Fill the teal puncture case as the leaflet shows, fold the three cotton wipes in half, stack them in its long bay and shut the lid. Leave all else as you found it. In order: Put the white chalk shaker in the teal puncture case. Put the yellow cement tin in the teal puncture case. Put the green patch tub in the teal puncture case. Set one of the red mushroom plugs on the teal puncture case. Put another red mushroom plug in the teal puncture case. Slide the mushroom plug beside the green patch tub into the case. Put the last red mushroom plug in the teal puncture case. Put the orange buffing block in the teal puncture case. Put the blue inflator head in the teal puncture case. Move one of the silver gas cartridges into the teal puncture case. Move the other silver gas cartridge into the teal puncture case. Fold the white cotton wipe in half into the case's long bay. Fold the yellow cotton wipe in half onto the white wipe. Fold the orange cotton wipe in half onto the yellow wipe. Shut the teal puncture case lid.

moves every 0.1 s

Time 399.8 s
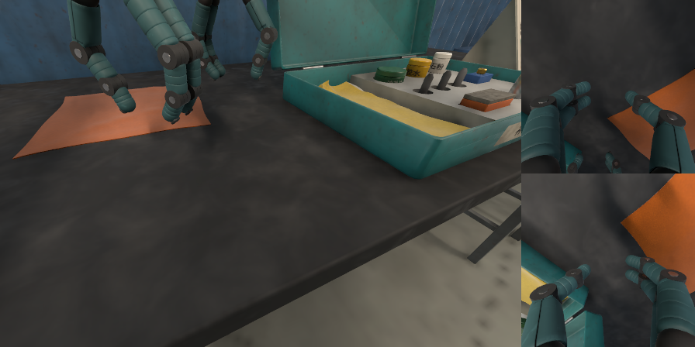C538 R491520343504600500405504532050t500466645i512533646m488533647e561471327 L470519306504600499406504533049t500534646i512467647m488467647e429416260 E474537

R486499506500512502500 L463498513501513502500
R486498506500512502500 L463498512501513503500
R485498506501513502500 L464498513500513503500
R485499507501513502500 L467499515500513502500
R485501508500514501500 L469500517501514501500
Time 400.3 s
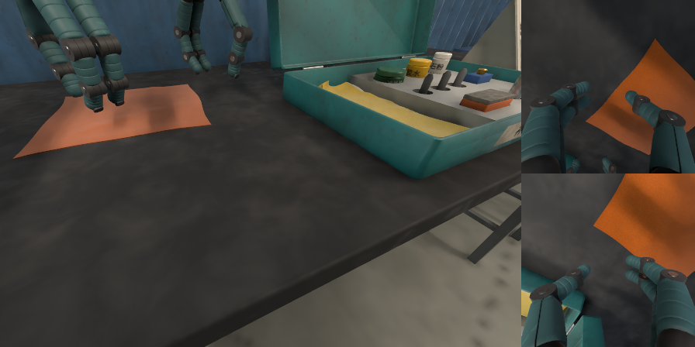C538 R483519347501600500415501553050t500466645i512533646m488533647e554471327 L450517313500600499417500556049t500534646i512467647m488467647e418421258 E474537

R485502508500515501500 L472501519501515501500
R485503508500515500500 L474502521500514500500
R484503509500515500500 L476502522500514500500
R484503509500515500500 L476503522500515500500
R484503508500515500500 L476503522501515500500
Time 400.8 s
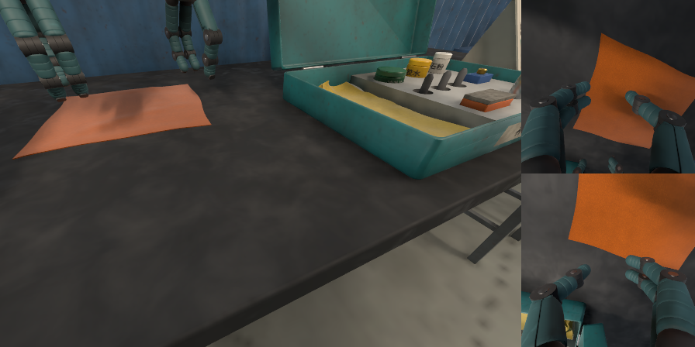C538 R475520351501600499434501575050t500466645i512533646m488533647e543471325 L436518324500600500435500576049t500534646i512467647m488467647e413430260 E474537

R484503508500515500500 L475503522501515501500
R484503509501515500500 L476502522500515501500
R484505508500515500500 L477503521500514500500
R486511507500512500500 L480508518501511500500
R489518506500508500500 L484514514501508501500
